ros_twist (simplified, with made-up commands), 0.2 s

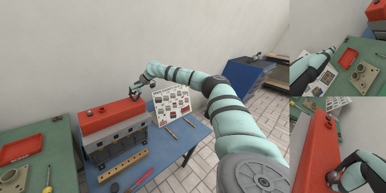R 588 -314 1044, 0 -1 -100, 60 80 -1, 11, tips 13 23 105, 12 57 106, 5 36 62. L 437 324 1107, -1 1 -100, -98 21 1, 25, tips 46 -87 63, 22 -120 81, 4 -129 86. Base. Head -34 30. Camera 118 -50 1421, 67 -48 -56, -55 -83 5

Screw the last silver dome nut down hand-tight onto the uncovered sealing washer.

right_twist: {linear: {x: 0.005, y: 0.001, z: 0.003}, angular: {x: 0.02, y: -0.03, z: 0.18}}
right_gripper: {position: 0.005}
right_thumb: {thumb_x: 0.003, thumb_y: 0.023, thumb_z: -0.010}
right_index: {index_x: 0.008, index_y: -0.024, index_z: -0.008}
right_middle: {middle_x: 0.000, middle_y: 0.000, middle_z: 0.000}
left_twist: {linear: {x: 0.002, y: -0.001, z: 0.000}, angular: {x: 0.00, y: 0.00, z: 0.00}}
left_gripper: {position: 0.024}
left_thumb: {thumb_x: 0.000, thumb_y: 0.000, thumb_z: 0.000}
left_index: {index_x: 0.000, index_y: 0.000, index_z: 0.000}
left_middle: {middle_x: 0.000, middle_y: 0.000, middle_z: 0.000}
cmd_vel: {linear: {x: 0.000, y: 0.000}, angular: {z: 0.00}}
head: {pan: 0.00, tilt: 0.00}
